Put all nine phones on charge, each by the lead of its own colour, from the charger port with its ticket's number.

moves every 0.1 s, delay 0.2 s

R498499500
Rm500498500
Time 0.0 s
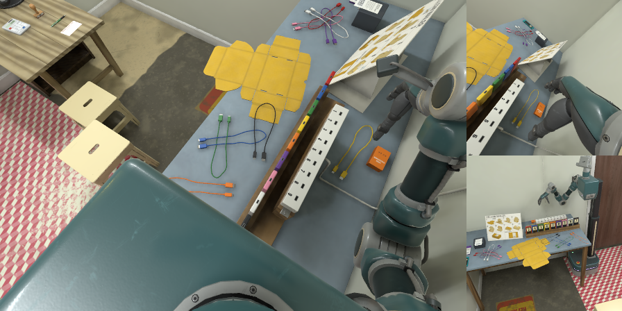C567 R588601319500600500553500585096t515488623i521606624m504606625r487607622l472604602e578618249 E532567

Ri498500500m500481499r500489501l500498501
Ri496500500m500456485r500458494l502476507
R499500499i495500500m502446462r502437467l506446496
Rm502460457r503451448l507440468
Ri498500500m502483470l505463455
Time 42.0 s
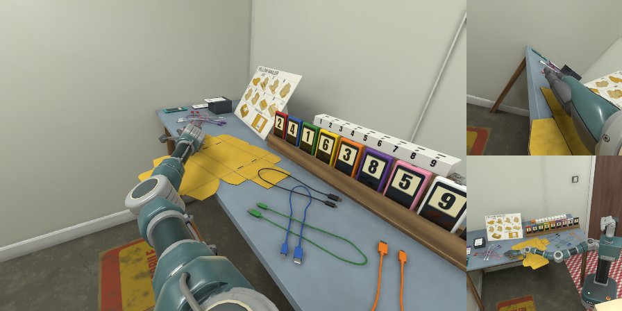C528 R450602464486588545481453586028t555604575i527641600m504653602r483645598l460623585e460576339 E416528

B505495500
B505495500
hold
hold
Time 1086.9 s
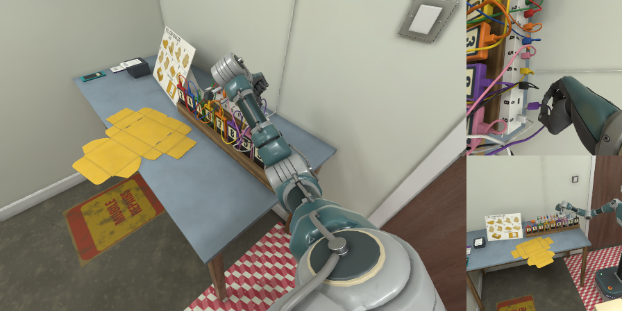C546 R526603415563578499502500600000t517539606i519552608m506545562r490543556l478542551e535602330 E459546

Rm500499501
hold
hold
R500498498
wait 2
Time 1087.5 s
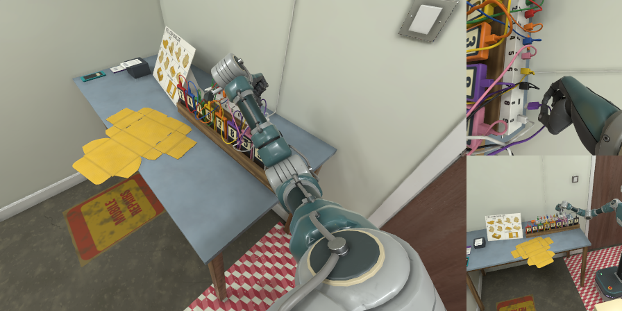C546 R526603415563578499502500600000t517539606i519552608m506544564r490543557l478542552e536602330 E459546

R500499498
hold
R500499498501497501500
R500499498502491502500
R500500498503485502500
R501501498505479503500
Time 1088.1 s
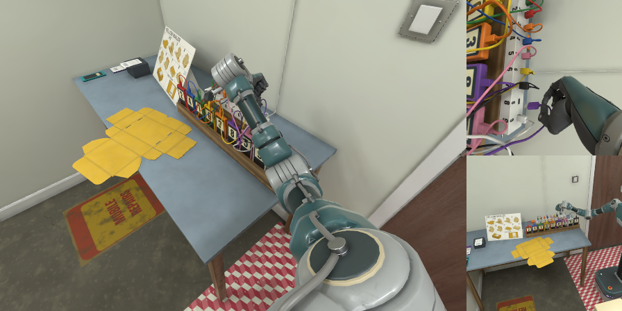C546 R526603415562579501498499600000t517539606i519552608m506544564r490543557l478542552e538604329 E459546

R501501498506474504500
R501502497506469504500i501495497
R501502497507468504500t501504498i501494496m500500499r500500499
R501503496507470504500t501505498i501493496m500501499l500500499
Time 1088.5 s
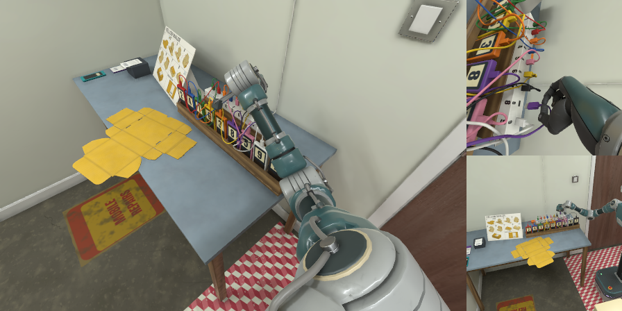C546 R525604416554580526467492594000t517539606i520552608m506544564r490543557l478542552e550609322 E459546

R501502497506474504500t501506497i501493495
R502502497505478503500t501507497i501492495
R501502498504483503500t501506497i500493495m500500499
R501502498503487502500t499503499i497496498m500499500
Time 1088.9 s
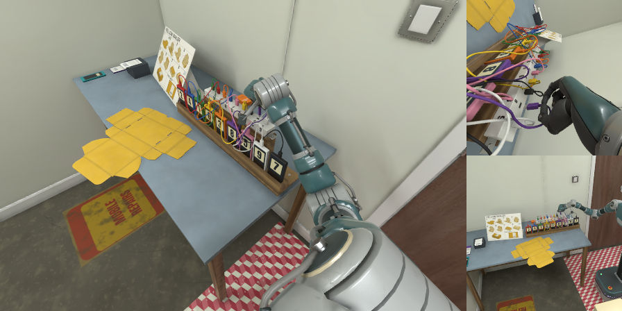C546 R525605416534579552433482572000t518539606i522552608m506545563r490543556l478542551e564612314 E459546

R501500498502492501500t499504498m500499501r500500501l501500501
R500500498501496501500
hold
Ri501495497
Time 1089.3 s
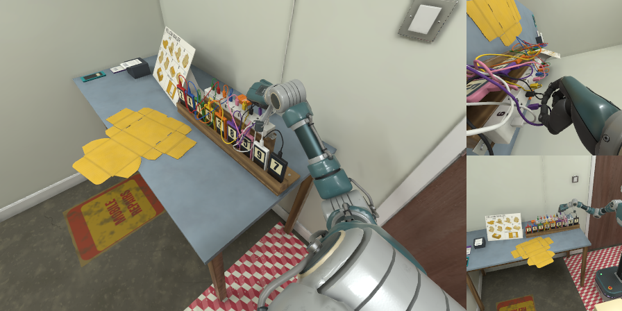C546 R525606416523577559422478559000t516539606i520551609m506544563r490543557l478542551e568612312 E459546

hold
R500499498500497500500t502506497i501494496
R500500498500492501500t502507497m500501499r500500499l500500499
R501500498501486501500t502506497
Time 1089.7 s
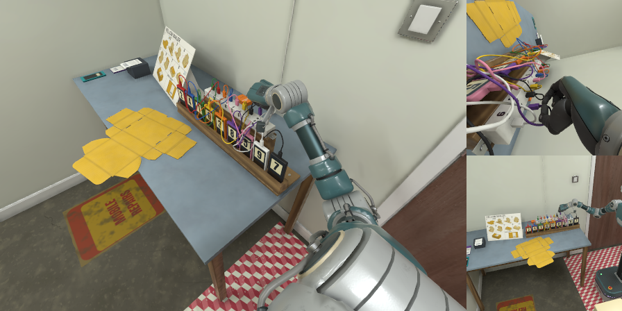C546 R525606416522577559422477558000t516539606i519551609m506544564r490543557l478542552e568611311 E459546

R501500498502480502500t502504498i501495497m500500501l500499500
R501499498502478503500m500499502r500499501l501499502
R501499498502479503500m500499503r500499502
R500499499502482503500t502505498
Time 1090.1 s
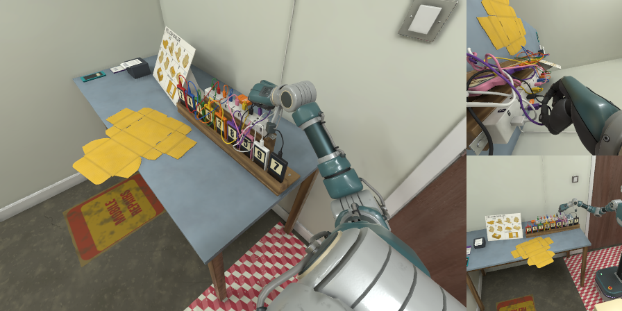C546 R524606416509577563413476542000t516539606i519551609m507545563r490543557l478541551e573609310 E459546

R500500499502486502500t502506497i501494496m500500501
R500499498501491501500m500501499r500501499l500500499
R500499498t502507496i501493495m500501498r500501498l500501499
Rt502506497
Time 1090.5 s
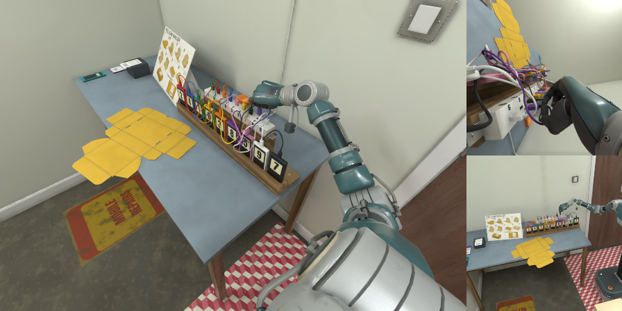C546 R523606416488575565406471516000t516539606i519551609m507544566r490542559l479541553e576606311 E459546

Rt502504498i501495497r499500500
Rm500500501r500499501l500499501
Rm500499502r500499502
Rt502505498
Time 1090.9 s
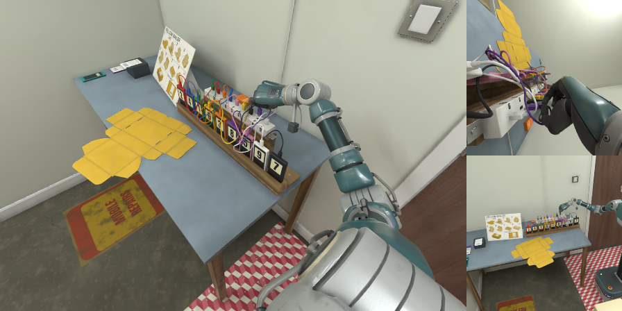C546 R523606416487575565405471515000t516539606i519551609m507545564r490543557l478542552e576605311 E459546

R499500498500502501500t502506497i501494496r500501500
R499502498500505501500m500501499r500501499l501501499
R499503498500508501500t502507496i501493495m500501498r500501498
R498503499500508501500m500501498l500501498
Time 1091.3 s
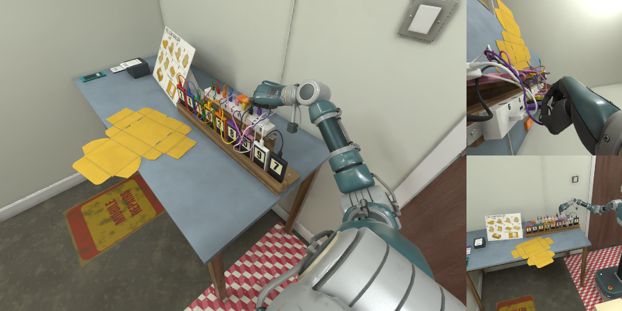C546 R523607416489575565406471518000t516539606i519551609m507544566r490542558l478541553e576606311 E459546

R498502499500506500500t502505497i501495496
Rt502504498i501495497m500500501l500500501
R500499498r500499501l501499502
Rt502505498m500499502r500499502
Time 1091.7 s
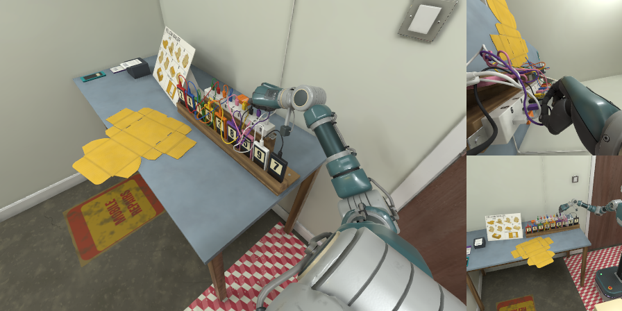C546 R523608416494575566408470526000t516539606i519551608m507545564r490543557l478542551e575608310 E459546

Ri501494496r500500501
R500499498501500500500t502506497m500500499
R500500498502500500500t502507497i501493496r500501498l500501499
R501501498502499500500m500501498l500501498
R500501498t502506497i501494496
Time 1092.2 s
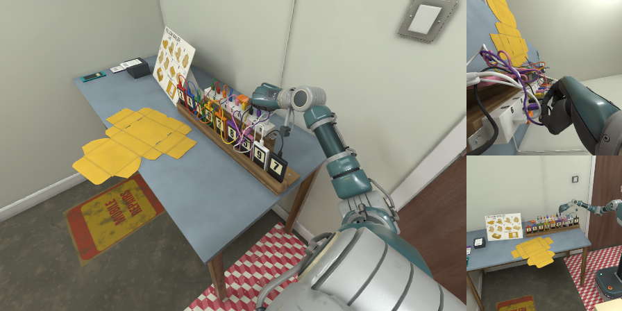C546 R523608416494574566408470525000t516539606i519551608m507544565r490543558l479541553e575608309 E459546

R500502498t502505498i501495497m500500501l501500500
R500503499i501495496r500499501l500499501
R500503499
Ri501495497m500500501
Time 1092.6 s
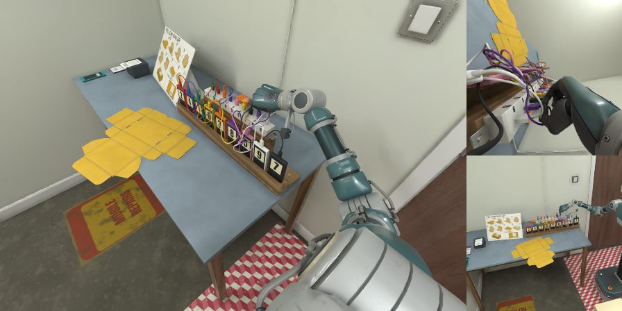C546 R523609416493574567408470524000t516539606i519551609m507545565r490543557l479541552e575609308 E459546

Rm500500502r500500501l501500501
Rr500500502l501500502
Rm500499502
Rm500499502r500499502
Rl500499501
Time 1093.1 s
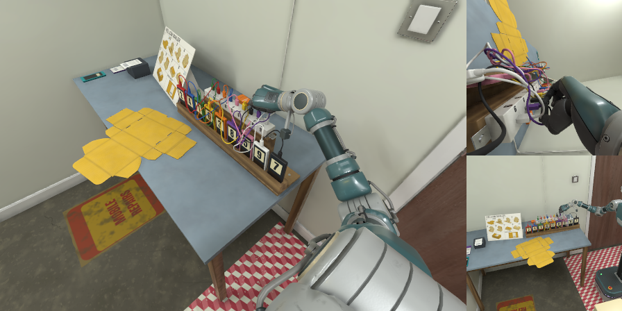C546 R523609416493574567408470524000t516539606i519552609m507544567r490542559l479541554e575609308 E459546

Rm500500502r500499502l500499501
Rl500500501
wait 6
Rl501500501
hold
hold
hold
hold
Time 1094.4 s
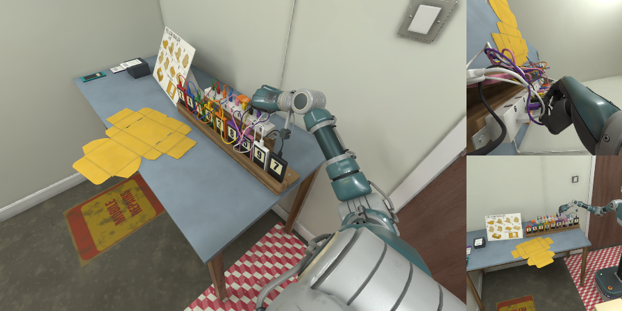C546 R523609416493574567408470524000t516539606i519552609m507543569r490541562l479540556e575609308 E459546

hold
hold
hold
hold
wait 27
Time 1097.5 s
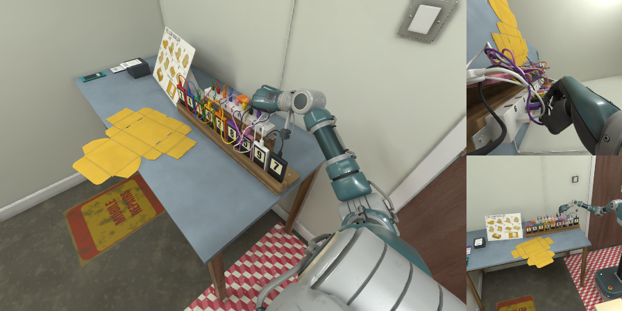C546 R523609416493574567408470524000t516539606i519552609m507543569r490541562l479540556e575609308 E459546

hold
hold
hold
hold
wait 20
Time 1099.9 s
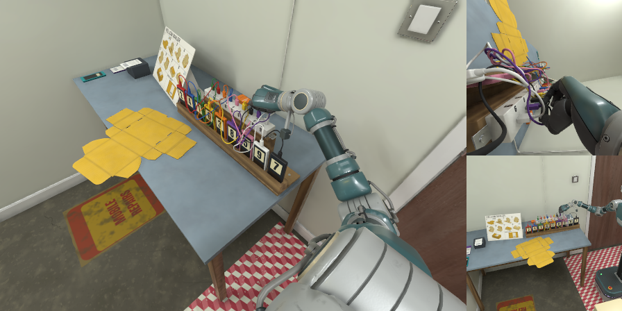C546 R523609416493574567408470524000t516539606i519552609m507543569r490541562l479540556e575609308 E459546

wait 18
R500501499
R500502499
R500503499
R500503500
hold
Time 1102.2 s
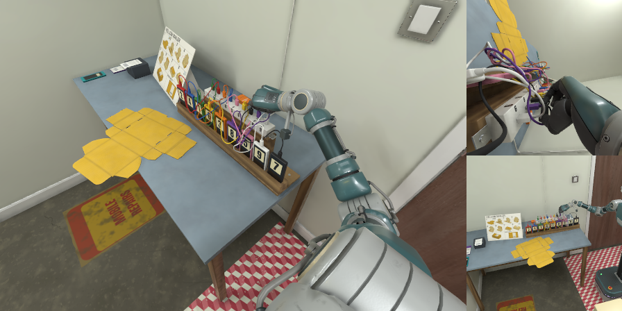C546 R523610416493574567408469524000t516539606i519552609m507543569r490541562l479540556e575609309 E459546

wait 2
R499501499
R499499499t502504498
Rt502502499i501498498m499500502r500500501
R500499498t502497500i500505499r500500502l500500502
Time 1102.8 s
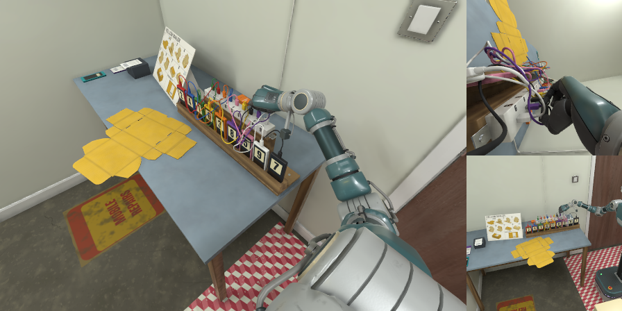C546 R523610417493574567408470524000t516539606i519552609m507543569r490541562l479540556e575609309 E459546

Rt502494500i499509499m500501503
Rm500500502r500500502
Rt500495500m500500502r500500502l500499501
R500499499501501499500m500500502
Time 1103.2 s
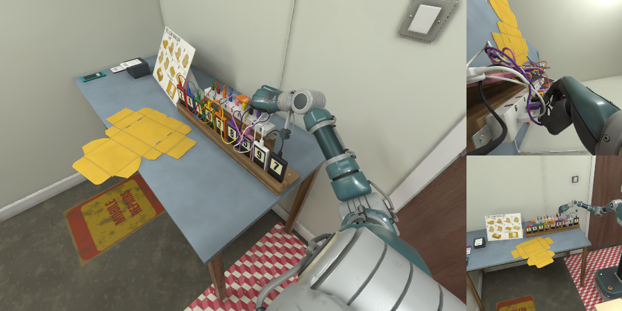C546 R523610416493574567408470524001t518535606i519558608m506544572r491541564l479540558e575609308 E459546

R500499499503503493500l500499501
R499499498505505487500t500499501
R499499498507507484500
R499500499507507483500t499499501
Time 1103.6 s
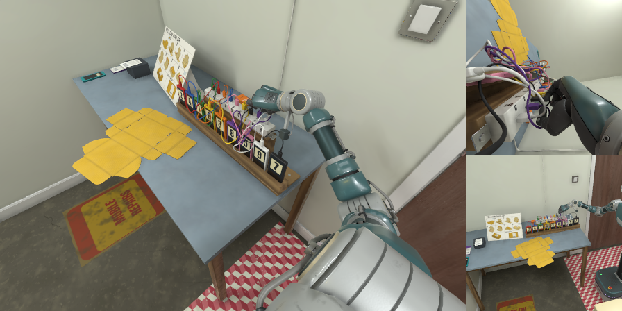C546 R524610417500572569407475526005t518533606i518561608m506544574r491541566l479539559e576608308 E459546

R500501500507507482500
R500500501506507483500
R500500500504504489500
Rt500501500
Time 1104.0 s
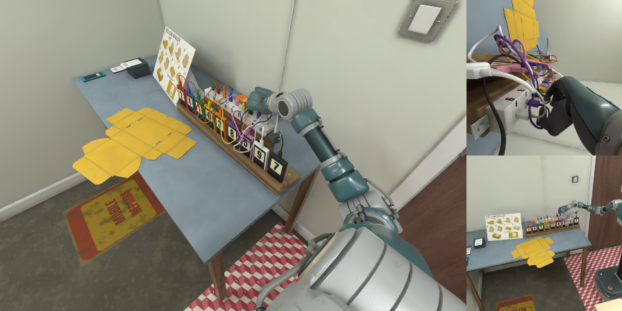C546 R525610417524562575406495534005t517532607i518561608m506544574r491541566l479539559e575608309 E459546

hold
hold
R500499499
Rt500502500i500497500
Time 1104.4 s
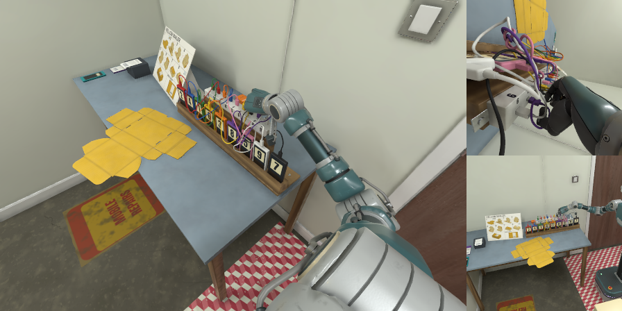C546 R525610418530559575407500537004t517533607i518561608m506544574r491541566l479539559e575608310 E459546

R501499499t500504500i500495500
hold
Rt500503500i501495500
Ri501495500
Rt500502500i501495500
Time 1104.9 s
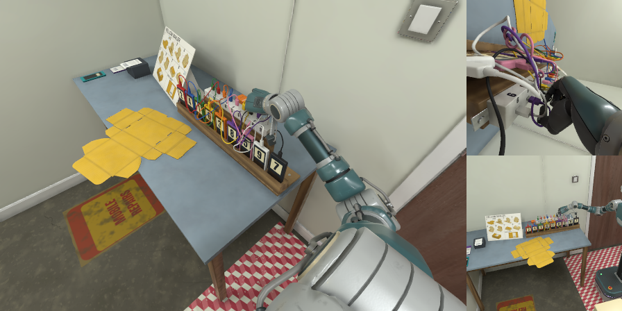C546 R525610418530559575407500537000t517537607i519556608m506544574r491541566l479539559e575608310 E459546

Rt500502500i500501500
Rt500505499
hold
Rt500505499i500499499
